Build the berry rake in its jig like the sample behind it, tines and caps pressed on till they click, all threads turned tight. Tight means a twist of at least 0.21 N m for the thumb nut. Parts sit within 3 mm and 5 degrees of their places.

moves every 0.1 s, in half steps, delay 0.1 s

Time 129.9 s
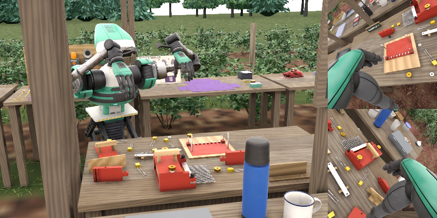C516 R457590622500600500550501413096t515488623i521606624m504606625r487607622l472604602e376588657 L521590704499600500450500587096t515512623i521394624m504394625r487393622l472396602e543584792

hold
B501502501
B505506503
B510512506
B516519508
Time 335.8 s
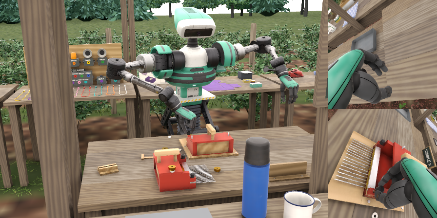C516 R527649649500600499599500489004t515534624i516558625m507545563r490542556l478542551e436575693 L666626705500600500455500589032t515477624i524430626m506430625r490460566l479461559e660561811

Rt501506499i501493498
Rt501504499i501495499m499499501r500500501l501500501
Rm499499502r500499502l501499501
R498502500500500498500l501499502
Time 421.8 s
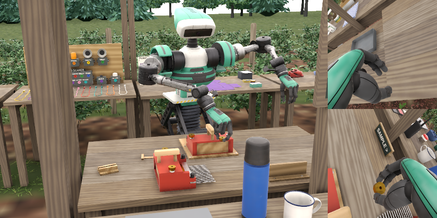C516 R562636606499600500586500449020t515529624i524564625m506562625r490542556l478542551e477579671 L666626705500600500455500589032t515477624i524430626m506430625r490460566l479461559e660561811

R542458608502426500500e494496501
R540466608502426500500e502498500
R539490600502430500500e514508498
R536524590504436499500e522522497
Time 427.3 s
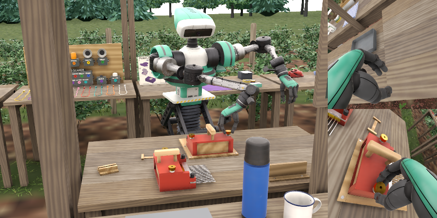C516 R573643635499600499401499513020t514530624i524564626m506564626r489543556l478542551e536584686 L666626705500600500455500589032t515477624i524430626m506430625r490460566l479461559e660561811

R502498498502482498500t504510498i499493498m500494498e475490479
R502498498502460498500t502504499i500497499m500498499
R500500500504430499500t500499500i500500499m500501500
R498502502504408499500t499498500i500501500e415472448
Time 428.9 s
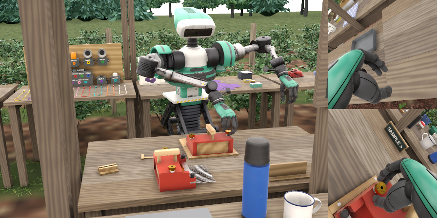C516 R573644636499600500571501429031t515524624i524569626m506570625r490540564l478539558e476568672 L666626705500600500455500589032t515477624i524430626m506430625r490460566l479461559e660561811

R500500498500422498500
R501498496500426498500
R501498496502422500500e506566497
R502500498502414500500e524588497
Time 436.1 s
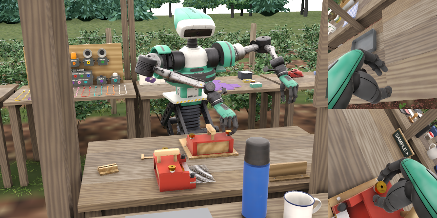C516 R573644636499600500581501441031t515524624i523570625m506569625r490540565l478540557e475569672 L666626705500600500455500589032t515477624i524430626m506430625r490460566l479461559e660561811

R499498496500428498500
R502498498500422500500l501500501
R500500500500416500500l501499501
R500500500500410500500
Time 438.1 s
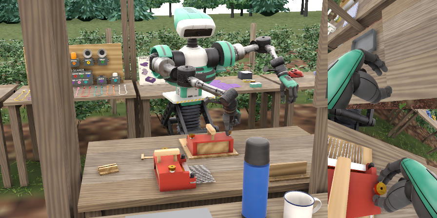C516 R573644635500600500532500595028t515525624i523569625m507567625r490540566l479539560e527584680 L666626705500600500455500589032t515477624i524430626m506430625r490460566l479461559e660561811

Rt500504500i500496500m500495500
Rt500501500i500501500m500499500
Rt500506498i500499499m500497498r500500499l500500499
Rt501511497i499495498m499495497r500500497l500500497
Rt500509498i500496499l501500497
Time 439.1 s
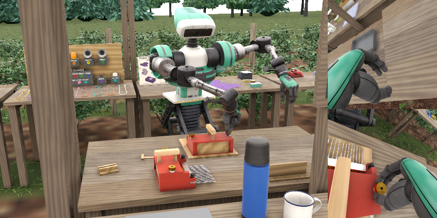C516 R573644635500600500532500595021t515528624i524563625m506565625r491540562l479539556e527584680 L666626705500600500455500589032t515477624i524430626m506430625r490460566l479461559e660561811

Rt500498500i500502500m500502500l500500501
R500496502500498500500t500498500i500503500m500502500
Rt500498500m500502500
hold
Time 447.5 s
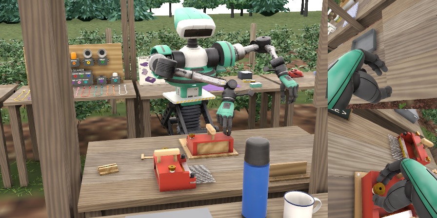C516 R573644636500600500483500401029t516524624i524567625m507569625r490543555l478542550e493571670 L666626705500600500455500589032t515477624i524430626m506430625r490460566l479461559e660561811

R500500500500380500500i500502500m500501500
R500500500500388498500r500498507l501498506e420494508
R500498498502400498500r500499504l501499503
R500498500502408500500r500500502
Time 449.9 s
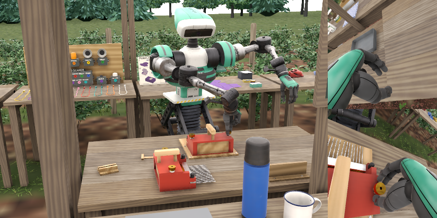C516 R573644636500600500530500595031t515524625i524569625m507570625r490540566l478540559e529584681 L666626705500600500455500589032t515477624i524430626m506430625r490460566l479461559e660561811

hold
Rt500504500i500498500m500497500
Rt500506500i500492500m500495500e487500492
Ri500491500
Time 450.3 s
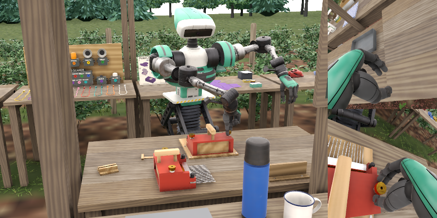C516 R573644636500600500530500595028t515526625i524568625m507568625r490540566l478540559e528584681 L666626705500600500455500589032t515477624i524430626m506430625r490460566l479461559e660561811

R500500498500502500500t500505500i499496500m500495500e483498490
R502500498500514500500t500503499i499500500m500499500e448500472
R501502496500528500500t501509498i499498499m500497499r500501498l501500499
R501500496500540500500t501514495i499494498m499495497r500500497l501500497
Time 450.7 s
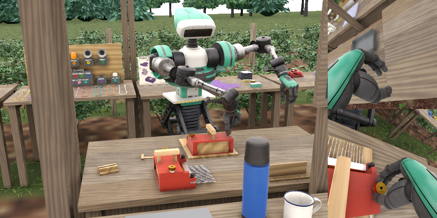C516 R573644636499600500536500593022t515528625i524565626m507566626r490540566l478540559e519584676 L666626705500600500455500589032t515477624i524430626m506430625r490460566l479461559e660561811

R499502496500558500500t501514496i499492498m499494498
R500500500500574498500t501514496i498490497m499493497r500500497
R500498500500588498500r500500497l500500498e366496481
R500498500500602498500m500494498l500500498
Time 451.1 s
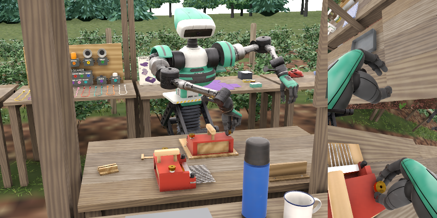C516 R573644635499600500571501571019t515530624i524565625m506564625r490540562l479540556e496585671 L666626705500600500455500589032t515477624i524430626m506430625r490460566l479461559e660561811

R500498500500610498500r500500497l501501498
R500498500500604498500l501501498e408460504
R502498500500596498500r500501497l500501498
R502500500500586500500
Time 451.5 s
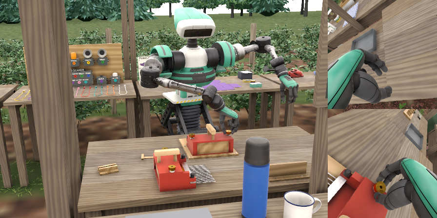C516 R573644636499600500600501508019t515530624i524565625m506564625r491540559l479541554e477578671 L666626705500600500455500589032t515477624i524430626m506430625r490460566l479461559e660561811

R502500500500580498500t502514496l500500498e486440504
R502500500500576498500r499501498l500501498e500452502
R502500502500576500500e502476502
R502500500500580500500
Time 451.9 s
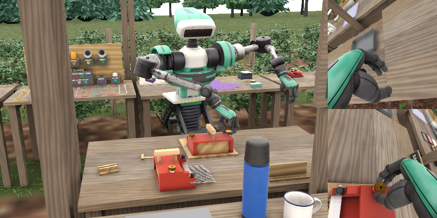C516 R573644636500600500589500455019t514530624i524564625m506563625r490541557l479541551e475569672 L666626705500600500455500589032t515477624i524430626m506430625r490460566l479461559e660561811

R502500500500584500500i499492498r500502499
R502500500500594500500
R502500500500608500500e565502492
R502500500498618500500
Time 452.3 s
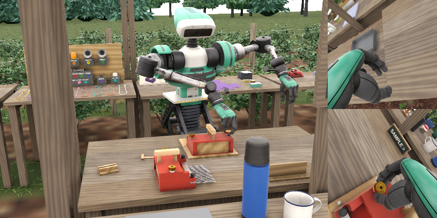C516 R573644636500600501549501413019t514530624i524564625m506564625r490543556l478542551e482570670 L666626705500600500455500589032t515477624i524430626m506430625r490460566l479461559e660561811

R502498498498622502500e602508497
R502498498500624502500
R502498498500624502500e614522512
R502498500500608502500
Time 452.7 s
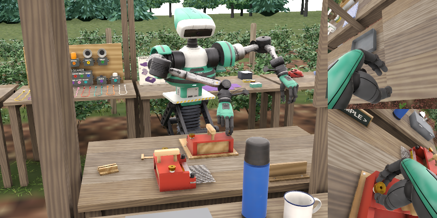C516 R573644636501600500459500409019t513529624i524564625m506564625r490543556l478542551e502573671 L666626705500600500455500589032t515477624i524430626m506430625r490460566l479461559e660561811

R502498502500576502500t505515496
R500498502502552502500
R500498502502542502500
R500498500502542500500
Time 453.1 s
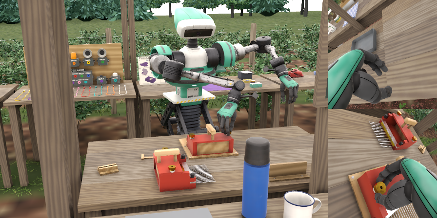C516 R573644636500600500427500431019t514530624i524564625m506564625r490543556l478542551e513576673 L666626705500600500455500589032t515477624i524430626m506430625r490460566l479461559e660561811

R500498500502542500500
R502498500502556500500
R502498500502578502500
R502498500502592500500
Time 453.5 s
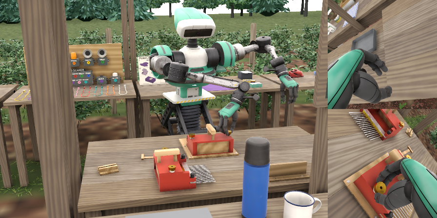C516 R573644635500600499406500467020t513530624i524564625m506564625r490543556l478542551e522580677 L666626705500600500455500589032t515477624i524430626m506430625r490460566l479461559e660561811

R502498500502582500500
R500500500502564500500
R500500502502540500500t506514496i498491497
hold
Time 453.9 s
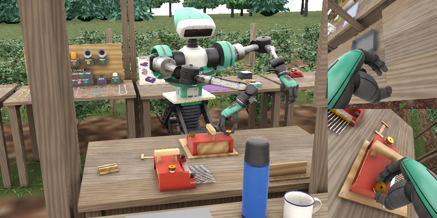C516 R574644635500600499400500509019t513530624i524565626m506565625r490543556l478542551e535584686 L666626705500600500455500589032t515477624i524430626m506430625r490460566l479461559e660561811

hold
hold
R500500500500500500500
hold
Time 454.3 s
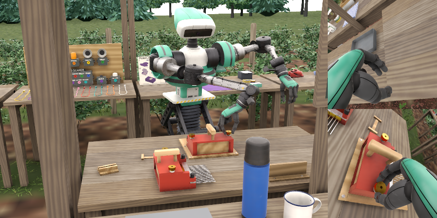C516 R574644635500600499401500513020t514530624i524565625m506565625r490543556l478542551e536584687 L666626705500600500455500589032t515477624i524430626m506430625r490460566l479461559e660561811

hold
hold
R500500498504482499500t504509498i499493498m500496499
R500498498504460499500t501503500i500498500m500499500
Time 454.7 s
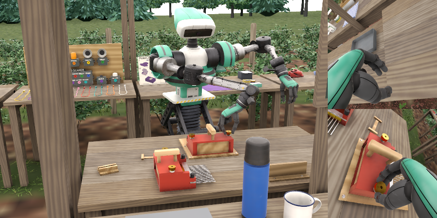C516 R574644635500600498400500510020t514531624i524565625m506565625r490543556l478542551e535584685 L666626705500600500455500589032t515477624i524430626m506430625r490460566l479461559e660561811

R500498500502434500500t500499500i500501500m500501500
R499500504502416500500t500499500i500501500m500501500
R499502504504400501500t500498499i500502499m500501499e412472455
R499502504504388501500t500498500i500503500m500502500
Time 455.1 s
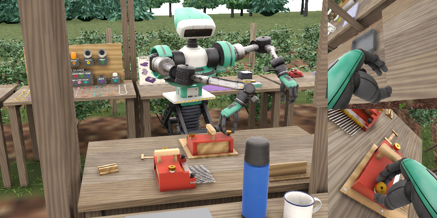C516 R574644635500600499410500457024t514528624i524567625m505567626r490543556l478542551e519581676 L666626705500600500455500589032t515477624i524430626m506430625r490460566l479461559e660561811

R499502506502382502500t500496500i500503500m500503500
R497500506502380500500t500497500m500502500e396468473
R497500504502380500500
R498498502500380500500r500499502l500499501e394474489
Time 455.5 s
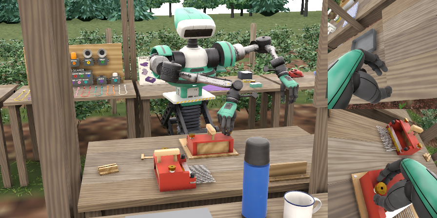C516 R573644635500600500460500408030t514525624i524570625m505570625r490543556l478542551e499574670 L666626705500600500455500589032t515477624i524430626m506430625r490460566l479461559e660561811

R500500502500380500500t501499500m501500500r500498506l501498505
R500500502502380500500r500499505l500498504e404486504
R498498500502386500500r500499503l500499503
R498498498502396498500r500498504l501498503e440490508
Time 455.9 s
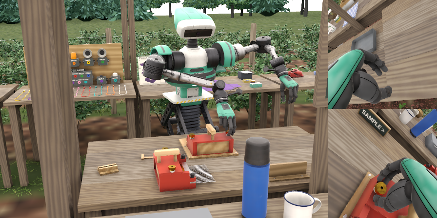C516 R573644636499600500540501408031t515524624i524570625m506569625r490541561l478540555e481571671 L666626705500600500455500589032t515477624i524430626m506430625r490460566l479461559e660561811

R498502500502404498500e461488507
R500500498502414498500l501499503
R501494496500420498500r500500502
R502500498502424500500
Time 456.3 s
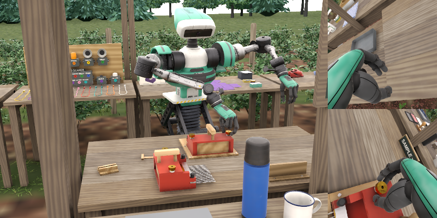C516 R573644636499600500590501457031t515524624i524570625m506569625r490539564l479538558e475571672 L666626705500600500455500589032t515477624i524430626m506430625r490460566l479461559e660561811

R502500498500422500500l500501501e508558497
R502500498500416498500r500501501e522580497
R500500498500410498500l500501501e540580499
R498500498502398500500
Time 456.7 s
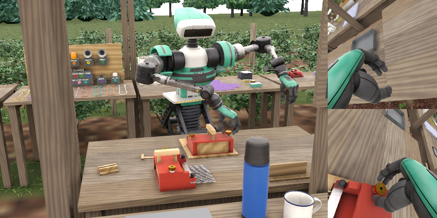C516 R573644635499600500600501503031t515524624i524570625m506569625r490540566l479539559e479584671 L666626705500600500455500589032t515477624i524430626m506430625r490460566l479461559e660561811

R500500500500388500500
R502500500500390500500
R504500499500398500500
R502500500500414500500
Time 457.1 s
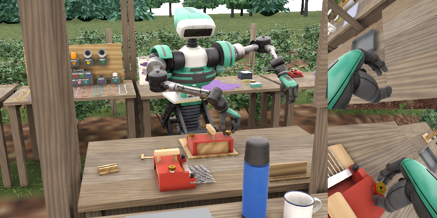C516 R573644635500600501572500569031t515524624i524570625m506569625r490540566l479539560e502588672 L666626705500600500455500589032t515477624i524430626m506430625r490460566l479461559e660561811

R500500500498434500500
R498498500496454502500
R498498500496470502500
R498496500
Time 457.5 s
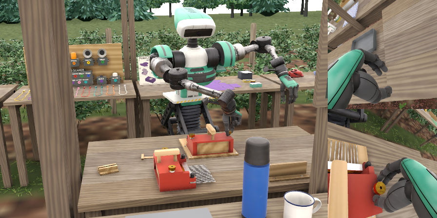C516 R573644636501600501538499593031t515524624i524570625m506569625r490540566l479539560e523585678 L666626705500600500455500589032t515477624i524430626m506430625r490460566l479461559e660561811

hold
R498498498
hold
hold
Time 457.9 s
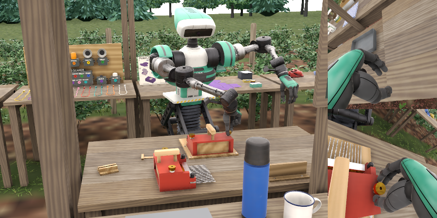C516 R573644635500600500534500594031t515524624i524570625m506569625r490540566l479539560e524585679 L666626705500600500455500589032t515477624i524430626m506430625r490460566l479461559e660561811

Ri500499500
R500500500500502500500t500504500i500495500m500495500
R500498498500504500500
R500498498500504500500t500504500i500495500m500495500
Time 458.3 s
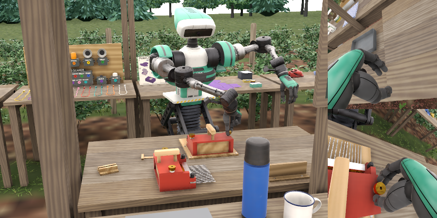C516 R573644635500600500536500593025t515527624i524566626m506566625r490540566l479539560e523585679 L666626705500600500455500589032t515477624i524430626m506430625r490460566l479461559e660561811

R500500498500506502500t500504500i500494500m500495500
R500500498500518502500t500504500i500499500m500499500
R500500498500530500500t500503499i499497499m500498499
R498500498500552498500t501508498i499495498m500496498r500500498l500500498e378510459
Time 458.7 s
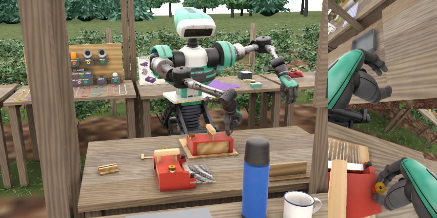C516 R573644635499600500546500589022t515528625i524566626m506565626r490540566l479539560e516586675 L666626705500600500455500589032t515477624i524430626m506430625r490460566l479461559e660561811

R498500500500574498500t502513496i498491497m500493497r500500497
R496498502500592500500l501500497
R496498502500606500500t503513496i498490497r500500497e362500492
R498498502500612498500r500500497l501501497
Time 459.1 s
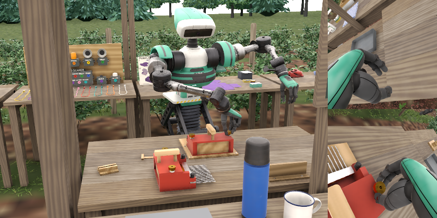C516 R573644635498600500587502549019t514530624i524564625m507563625r490540563l479539557e490587671 L666626705500600500455500589032t515477624i524430626m506430625r490460566l479461559e660561811

R498498502500606498500
R498498502500596498500t504513497r500500497l500500498e430464507
R500498502500590498500l500500498
R500498502500586498500r499500497l500500498
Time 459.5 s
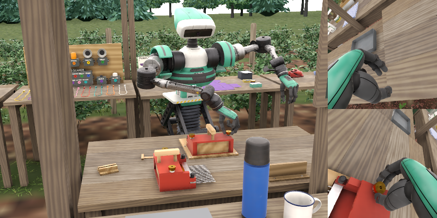C516 R573644635499600500599501483019t514530624i524564625m507563625r491540560l479540554e475581672 L666626705500600500455500589032t515477624i524430626m506430625r490460566l479461559e660561811

R501498504500584500500e488478502
R501498504498586500500r500501498l500501498
R502498502498594500500
R502498500498600500500
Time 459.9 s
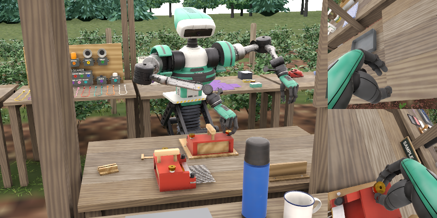C516 R573644636500600501572501431019t514530624i524564625m507563625r490541557l479541552e474578672 L666626705500600500455500589032t515477624i524430626m506430625r490460566l479461559e660561811

R502498500498610500500t505513496r499501499l500501499e561508490
R504498499498616500500
R504498499498620502500e600508493
R504498499498620502500t505514496r500502499
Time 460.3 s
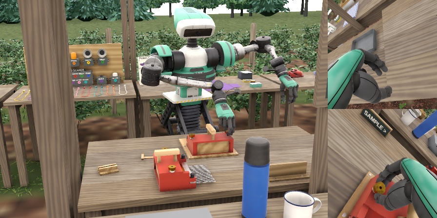C516 R573644636501600501504501400019t514529624i524564625m507562625r490542556l478542551e488581670 L666626705500600500455500589032t515477624i524430626m506430625r490460566l479461559e660561811

R504496498498622502500
R504496498498622502500e615520517
R504496498500622502500
R504496498500618502500e611512534
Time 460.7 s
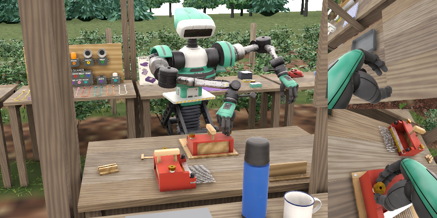C516 R573644636500600500429501429019t514529624i524563625m506562625r490543556l478542551e509585673 L666626705500600500455500589032t515477624i524430626m506430625r490460566l479461559e660561811

R504496498500612502500
R504498498498604502500e605494547
R502498498498588502500
R501496496498566502500t507514497e579486548
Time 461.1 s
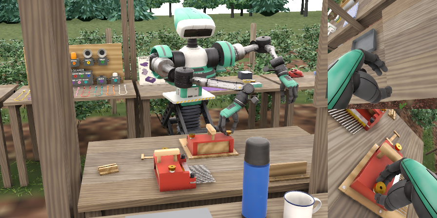C516 R573644636500600500400500492019t513530624i524564625m506563625r490543556l478542551e528585681 L666626705500600500455500589032t515477624i524430626m506430625r490460566l479461559e660561811

R501498496500548500500
R501496496500530500500
R500498498500514500500
R499498496
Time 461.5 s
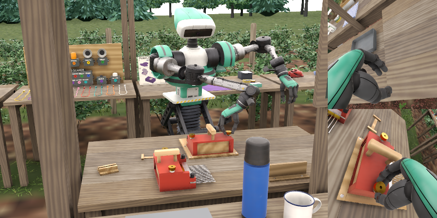C516 R574644636500600500401500515019t514530624i524565626m506563625r490543556l478542551e539585689 L666626705500600500455500589032t515477624i524430626m506430625r490460566l479461559e660561811

hold
hold
hold
R500498500500502500500
R499498504500504500500
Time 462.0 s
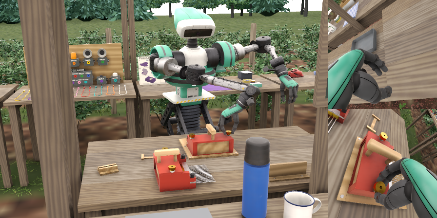C516 R574644636500600500401500515019t514530624i524565626m506563625r490543556l478542551e539585689 L666626705500600500455500589032t515477624i524430626m506430625r490460566l479461559e660561811

Rt507513496m499494498
hold
R500498502t504509497i499492498m499498500
Rt503511497i499491498
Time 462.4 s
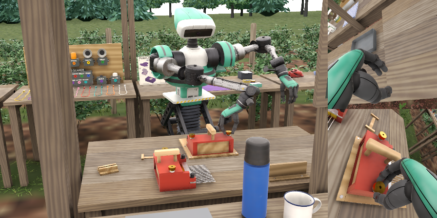C516 R574644636500600500401500517019t517530624i524565626m506562625r490543556l478542551e537585688 L666626705500600500455500589032t515477624i524430626m506430625r490460566l479461559e660561811

Rt502509498m500499500
R500500498500492500500t501505499i499495499e491492491
R499498496500474500500t499500500i499500500m500500499
R499498494500448500500t500499500i500501500m500501500
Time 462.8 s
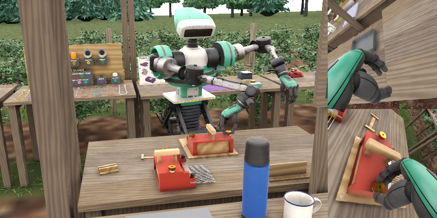C516 R574644636500600500401499513020t517529624i524566626m505562625r490543556l478542551e535583685 L666626705500600500455500589032t515477624i524430626m506430625r490460566l479461559e660561811

R499498494500422500500t500498500i500501500m500502500
R499498494500404498500t501498500i500501499m500502500e411466447
R498500498500390498500t500497500i500502500m500502500
R498500500500382500500t500497500i500503500m500503500
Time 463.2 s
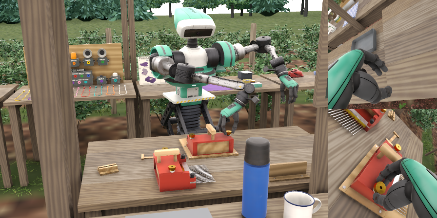C516 R573644635500600500408500460024t517527624i524567626m505565625r490543556l478542551e518578675 L666626705500600500455500589032t515477624i524430626m506430625r490460566l479461559e660561811

R498500502500380500500m500503499e399462469
R498498502500380500500r500499502l500499501
R498498502500380500500t499499500i500500499m501502500r500496503l501497503e395466485
R500498500500378500500r500499505l501498505
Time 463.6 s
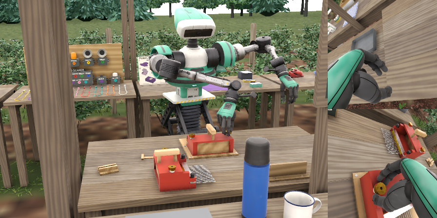C516 R573644636499600500467500405030t517525624i524570626m505568624r490543557l478541551e498571670 L666626705500600500455500589032t515477624i524430626m506430625r490460566l479461559e660561811

R500498500502378500500r500499504e395484499
R498502500502382500500t499500500r500500507l500500502
R498500498502390498500r500499505l500500503e426492507
R498498498502400498500e451484508
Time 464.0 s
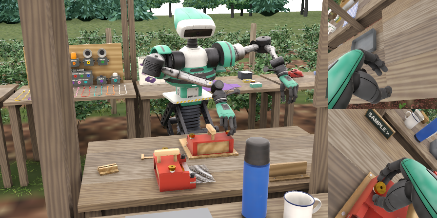C516 R573645636498600500555501417031t516524624i524570625m506569625r490540564l478539556e480569671 L666626705500600500455500589032t515477624i524430626m506430625r490460566l479461559e660561811

R500496498502410498500r500500502l500500503
R502498498500420498500r500500501
R501500496500426498500
R501500496502426500500l501500501e494552499
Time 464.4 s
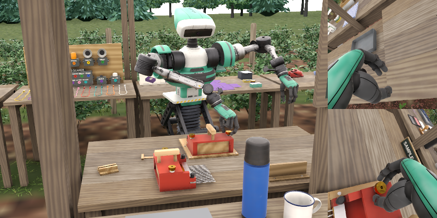C516 R573644636499600500589501454031t515524624i524570625m506569625r490540566l478539559e476569672 L666626705500600500455500589032t515477624i524430626m506430625r490460566l479461559e660561811

R499498496502420500500e506578497
R500500498500414498500e520592499
R500500498500406498500e546580500
R500502500500394500500
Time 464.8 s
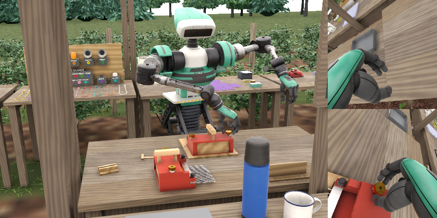C516 R573644635499600500600501508031t515524624i524570625m506569625r490540566l479539559e480585671 L666626705500600500455500589032t515477624i524430626m506430625r490460566l479461559e660561811

R500500500500388500500
R502500500500392500500
R502500500500402500500
R502498500500424500500
